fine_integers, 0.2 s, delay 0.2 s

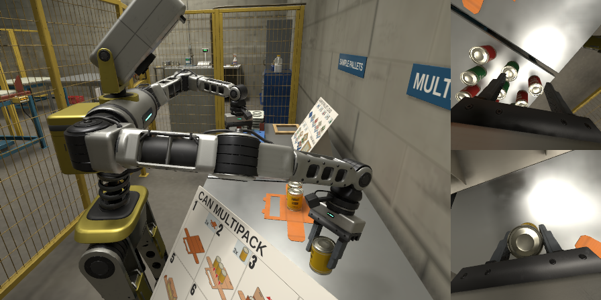R 543 -260 90, -30 -16 -94, -46 89 0, 53. L 400 329 172, 0 0 -100, -99 -14 0, 79. Base. Camera 301 -742 563, 4 93 -37, 100 -5 -2
54334,-26010,9043,6688,-27214,1212,5346,40002,32933,17188,-23699,20559,-11,7934,0,0,0

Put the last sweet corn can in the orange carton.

54700,-16536,9770,-1458,-27898,-210,4342,39995,32949,17182,-23701,20562,-21,7934,-2,0,0
